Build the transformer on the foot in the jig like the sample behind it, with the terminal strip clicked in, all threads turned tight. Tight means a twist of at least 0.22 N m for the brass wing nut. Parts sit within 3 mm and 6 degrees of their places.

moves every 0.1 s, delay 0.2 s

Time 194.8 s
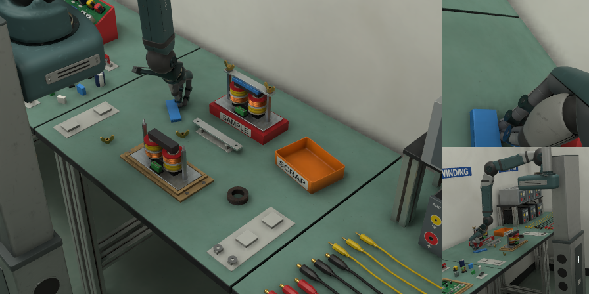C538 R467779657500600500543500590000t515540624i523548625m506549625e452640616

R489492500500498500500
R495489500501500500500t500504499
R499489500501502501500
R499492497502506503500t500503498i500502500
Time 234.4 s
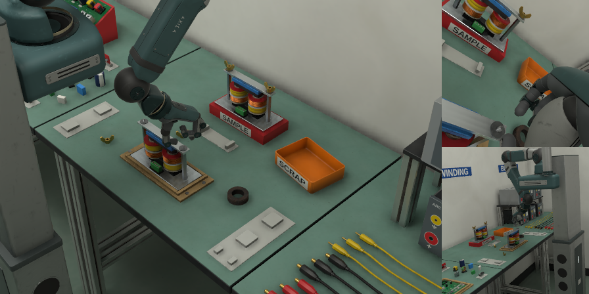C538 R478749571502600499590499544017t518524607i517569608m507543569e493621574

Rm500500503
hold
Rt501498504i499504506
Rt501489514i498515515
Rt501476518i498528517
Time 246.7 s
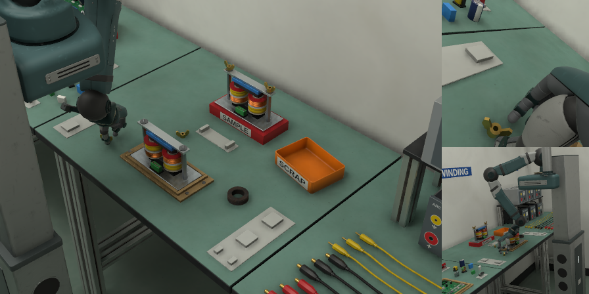C538 R425778614483598512545497589011t515528624i515566626m507543574e433650620

R501500497506513509500t500499500i500502500m499500501
R501500498506511508500
R500501498504508506500
R500501499502504503500
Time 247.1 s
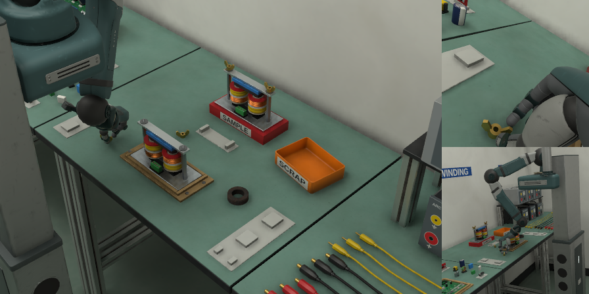C538 R425778613474594522559497581006t515531624i516562625m506543574e434654619

hold
hold
Rt500504500i500497500
hold
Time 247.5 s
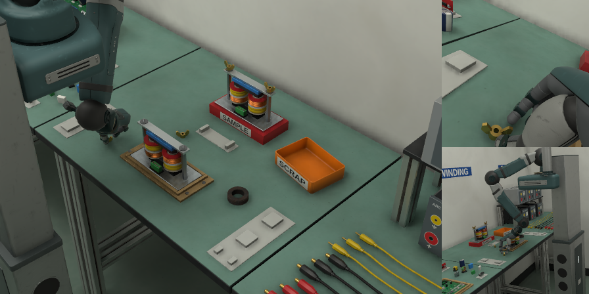C538 R425778613472592526563497577008t515530624i516563625m506543575e435655618

Rt500504500i500497500
Rt500504500i500496500
Rt500504500
Rt500504500i500496500
Rt500504500i501496500
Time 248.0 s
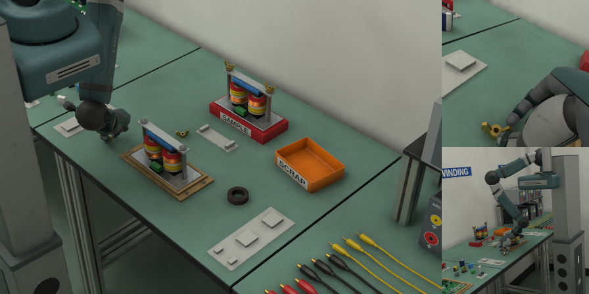C538 R425778613472592526563497577001t515535624i516559625m506543574e435655618

Rt500504500i501496500
Rt500504500i501496500
Rt500501500i500499500
Rt500505498i500495498m500500499
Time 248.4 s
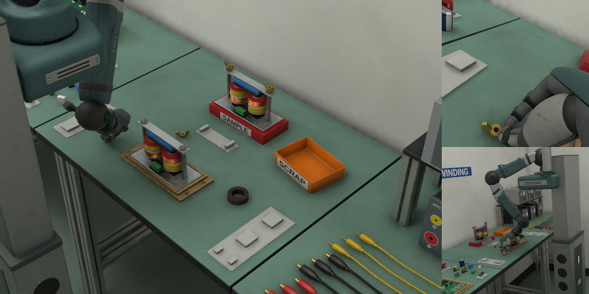C538 R425778613472592526563497577000t515538625i517556626m506543574e435655618

Rt501510496i501490496m501500497
R500498500t501512495i502488495
R500488499m500500497
R500476500t501512496m500500497
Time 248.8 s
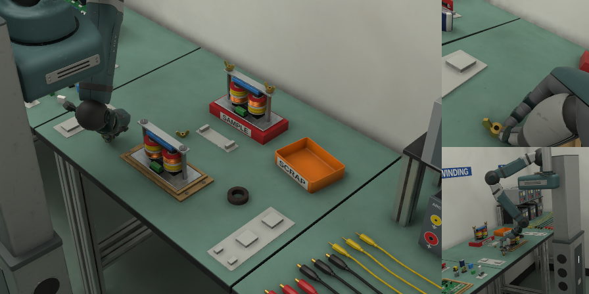C538 R425778613472592526563497577000t516540624i516554625m506543573e435655618

R500465500i502489496m500500497
R501461500m500500497
R503464497500502500500
R507469493500504500500t501511496m500500497
